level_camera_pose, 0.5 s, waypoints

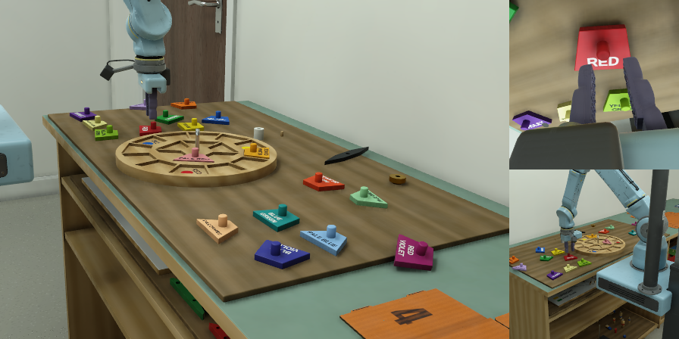R -222 308 1346, 0 100 0, 34 0 -94, 25. Base. Camera 1126, 1 31 95, 100 -4 0
R445577586500600500534500406025 B500500500

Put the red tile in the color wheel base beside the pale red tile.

R446583586500600500534500406022
